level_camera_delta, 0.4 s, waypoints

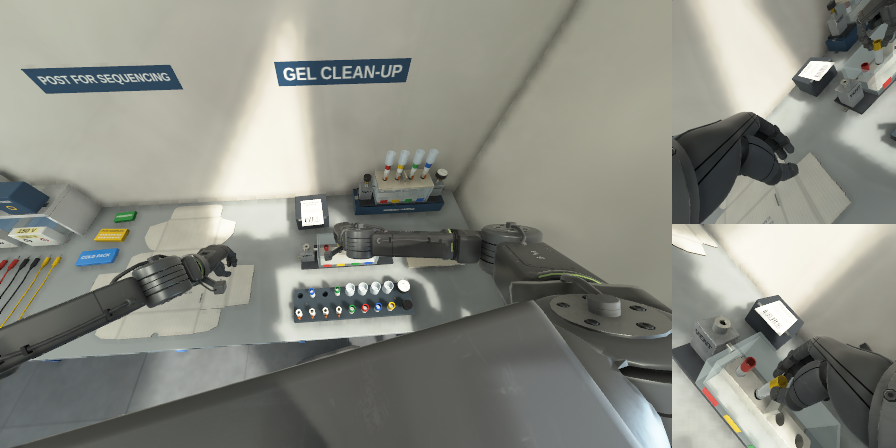R 14 635 353, -3 100 3, -28 -4 96, 10, tips 12 28 104, 20 50 106, 5 51 105, -9 35 48, -18 35 44. L -277 550 230, 0 100 0, -6 0 -100, 12, tips 12 -27 105, 20 -52 105, 6 -51 105, -8 -34 55, -18 -33 50. Base. Head -14 56. Camera 1530, 0 83 56, 100 0 0

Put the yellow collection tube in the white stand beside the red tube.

R500513500500500500490t500507498i499496499m500497499r500500500l500500500 L500500500500500500501t500500500i500499500m500499500r500500499l500500500
